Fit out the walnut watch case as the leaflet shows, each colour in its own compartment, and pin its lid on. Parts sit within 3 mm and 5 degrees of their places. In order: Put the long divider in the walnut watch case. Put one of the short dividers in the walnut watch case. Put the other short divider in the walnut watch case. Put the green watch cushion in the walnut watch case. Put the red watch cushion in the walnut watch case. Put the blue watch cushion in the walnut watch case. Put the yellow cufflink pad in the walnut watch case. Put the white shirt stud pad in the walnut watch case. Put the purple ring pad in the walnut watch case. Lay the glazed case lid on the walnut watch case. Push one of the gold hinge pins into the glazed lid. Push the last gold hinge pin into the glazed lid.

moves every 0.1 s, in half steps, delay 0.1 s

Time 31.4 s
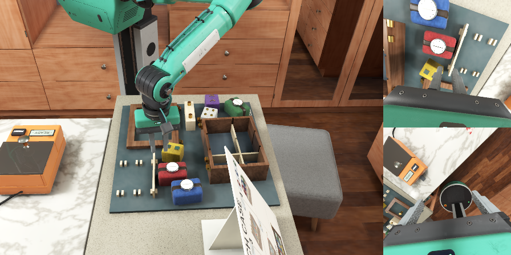C540 R358612487500600501415499553110e304570561 L481674434501600499401501486022e538586503

L490502504498508501500
hold
L501498504
hold
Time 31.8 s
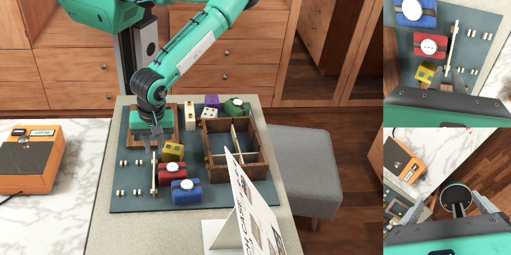C540 R359612487500600501415499553110e304570561 L479675434500600498400500493022e536585500

L500502503
L498522504
L497544505502500499500
L495554504
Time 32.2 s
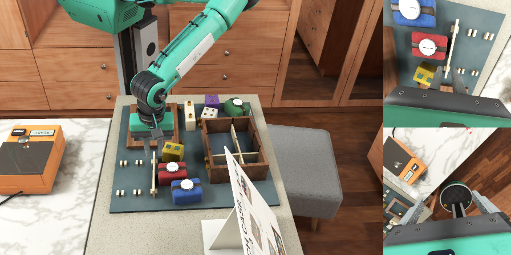C540 R358612487500600501415499553110e304570561 L478679434500600499400500493022e535585500

L497550503
L500532503
L501512504
hold
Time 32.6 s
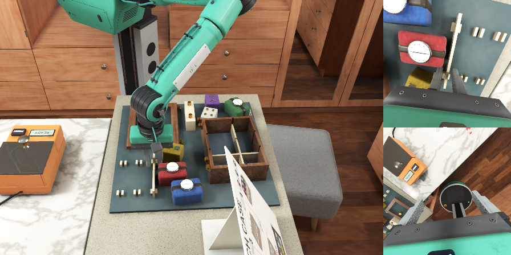C540 R358612486500600501415499553110e304570561 L478688434501600499400501493022e531587496

hold
hold
L500496503500500500478
hold
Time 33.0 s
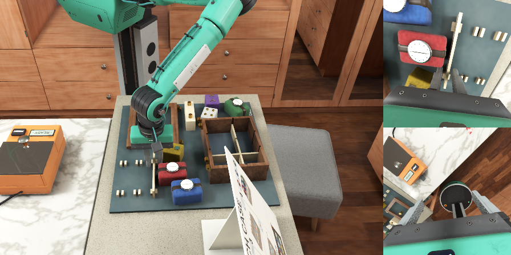C540 R358612487500600501415499553110e304570561 L478688434501600499400501493022e531587496

hold
hold
L500488503
L500470503
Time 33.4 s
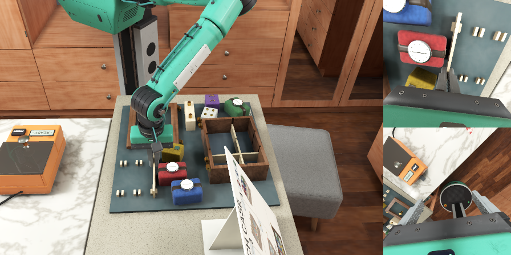C540 R358612487500600501415499553110e304570561 L478688434501600499400501493004e531587496

L500466503
L500478503
hold
hold
